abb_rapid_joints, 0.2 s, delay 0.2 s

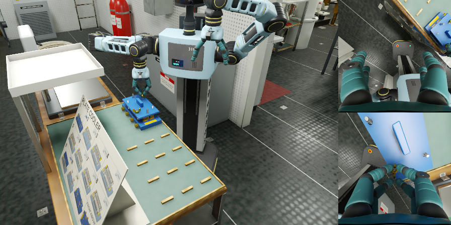R joints 104 56 -89 132 -76 94 -38, 339 -161 115, 0 0 -100, 42 -91 0, 4, tips 19 -10 131, 19 10 132, -19 10 131, -19 -10 131. L joints 157 39 -118 97 -40 104 -39, 372 176 341, 0 0 -100, 0 -100 0, 112, tips 19 66 131, 19 -66 131, -19 -66 131, -19 66 131. Torso joints 625. Base. Camera 1299 331 710, -78 -28 -56, -33 94 -2
T_ROB_R: MoveAbsJ [104.4,56.3,-89.2,132.4,-75.7,94.2,-38.2], vmax, fine, tool0;
T_ROB_R: g_MoveTo 4.0;
T_ROB_R: Set_thumb [19.0,-10.0,130.6];
T_ROB_R: Set_index [18.6,10.2,131.6];
T_ROB_R: Set_middle [-18.6,9.5,131.1];
T_ROB_R: Set_ring [-18.6,-10.3,131.0];
T_ROB_L: MoveAbsJ [156.8,39.0,-118.2,96.6,-39.7,103.9,-39.2], vmax, fine, tool0;
T_ROB_L: g_MoveTo 111.7;
T_ROB_L: Set_thumb [18.6,66.1,131.0];
T_ROB_L: Set_index [18.6,-66.1,131.0];
T_ROB_L: Set_middle [-18.6,-66.1,131.0];
T_ROB_L: Set_ring [-18.6,66.1,131.0];
Set_torso [625.0];
Set_base [0.0,0.0,0.0];

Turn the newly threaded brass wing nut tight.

T_ROB_R: MoveAbsJ [105.1,56.1,-88.1,131.8,-74.2,95.2,-39.4], vmax, fine, tool0;
T_ROB_R: g_MoveTo 5.7;
T_ROB_R: Set_thumb [19.0,-11.1,130.6];
T_ROB_R: Set_index [18.6,11.2,131.6];
T_ROB_R: Set_middle [-18.6,11.6,131.1];
T_ROB_R: Set_ring [-18.6,-11.3,131.0];
Set_base [0.1,0.0,0.0];
